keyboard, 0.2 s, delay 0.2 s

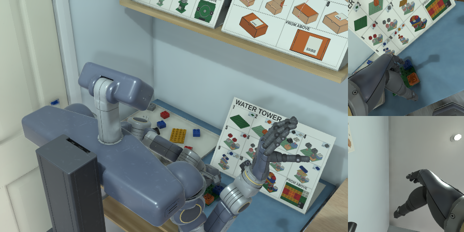R 318 700 882, 91 -41 -8, -40 -90 16, 96, tips 15 -12 123, 21 106 124, 4 106 125, -13 107 122, -28 104 102. L 136 1171 1178, 0 100 -1, -67 -1 -75, 68, tips 15 10 124, 15 -103 124, 6 -44 75, -10 -41 66, -21 -40 59. Base. Camera 1229, 0 58 82, 100 -1 0

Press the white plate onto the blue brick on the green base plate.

L> a16 r13 w30 q4 x32 thumb 0 -7 -10 index 1 10 -13
